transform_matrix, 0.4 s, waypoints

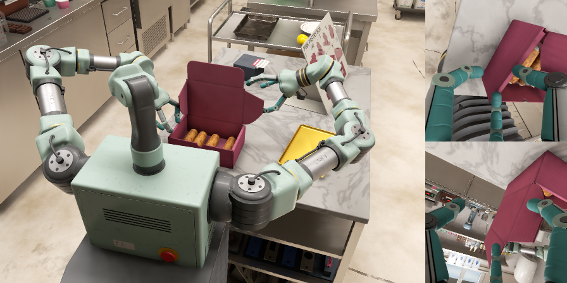R 601 -164 190, 8 85 -52, -99 13 7, 104, tips 0 -60 146, 52 30 146, -53 30 146. L 480 129 86, -1 -37 -93, 81 -55 21, 50, tips 0 36 145, 27 -15 145, -27 -15 143. Base. Camera -523 -270 867, 76 18 -62, 23 -97 0
right matrix: -0.126 -0.989 0.081 0.601 -0.504 0.134 0.853 -0.164 -0.854 0.067 -0.515 0.190; gripper: 0.104; thumb: 0.000 -0.060 0.146; index: 0.052 0.030 0.146; middle: -0.053 0.030 0.146
left matrix: 0.587 0.809 -0.008 0.480 0.751 -0.548 -0.368 0.129 -0.302 0.210 -0.930 0.086; gripper: 0.050; thumb: 0.000 0.036 0.145; index: 0.027 -0.015 0.145; middle: -0.027 -0.015 0.143
base: 0.000 0.000 0.000

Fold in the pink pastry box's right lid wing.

right matrix: -0.128 -0.989 0.080 0.604 -0.504 0.134 0.853 -0.162 -0.854 0.069 -0.515 0.188; gripper: 0.105; middle: -0.052 0.030 0.146
left matrix: 0.573 0.819 -0.038 0.477 0.764 -0.550 -0.337 0.129 -0.297 0.164 -0.941 0.068; gripper: 0.057; thumb: 0.000 0.036 0.146; index: 0.031 -0.018 0.147; middle: -0.031 -0.018 0.146
